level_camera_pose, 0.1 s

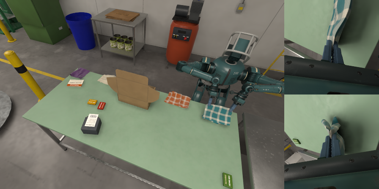R 584 914 736, -9 86 -50, 31 50 81, 4. L 740 913 677, -38 84 -38, 32 50 80, 4. Base. Camera 1857, 2 74 68, 100 -2 0
R646729434491586450531550581004 L685728419462584462532550580004 B500500500

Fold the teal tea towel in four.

R648732441491587451531550581000 L688732426462585462532550580000
